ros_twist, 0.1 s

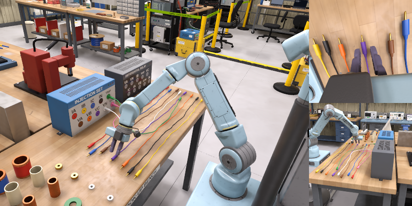R 510 216 917, 2 50 -86, 100 -2 1, 22. Camera 37 811 1596, 40 -77 -50, -87 -49 6

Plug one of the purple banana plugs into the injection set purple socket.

twist: {linear: {x: -0.007, y: -0.005, z: -0.065}, angular: {x: 0.00, y: 0.00, z: 0.00}}
gripper: {position: 0.022}
